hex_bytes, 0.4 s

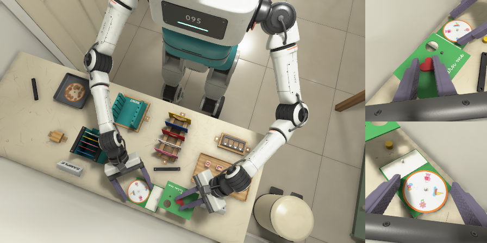R -177 960 -22, 28 70 -66, -92 0 -39, 99. L -2 889 -59, -66 68 -30, -41 0 91, 26. Base. Camera 1789, 0 96 27, 100 0 0

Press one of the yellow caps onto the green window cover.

7E271957576580489289282082E84B800800800DFB800800800
